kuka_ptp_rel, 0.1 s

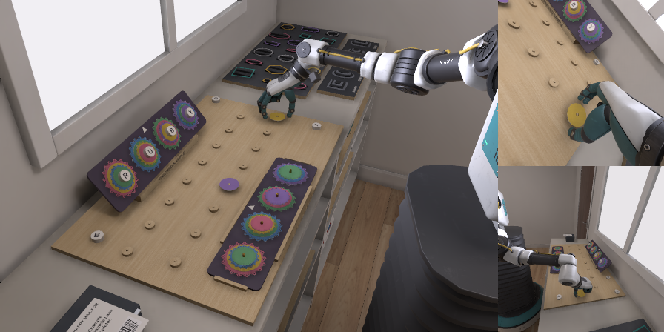R joints 18 57 57 78 -58 -45, 431 -636 32, 1 0 -100, 98 18 1, 61, tips 15 9 124, 24 85 125, 6 85 125, -10 40 66, -22 39 60. Torso joints 382. Base. Camera 378 585 756, 9 -79 -61, -99 -13 2

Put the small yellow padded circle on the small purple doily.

PTP_REL {A1 -0.18, A2 0.10, A3 0.18, A4 0.11, A5 0.06, A6 0.11}
GRIP(58.1)
SET_thumb({thumb_x -0.1, thumb_y 3.9, thumb_z 0.0})
SET_index({index_x 0.0, index_y -3.1, index_z 0.0})
SET_middle({middle_x 0.0, middle_y -3.1, middle_z 0.0})
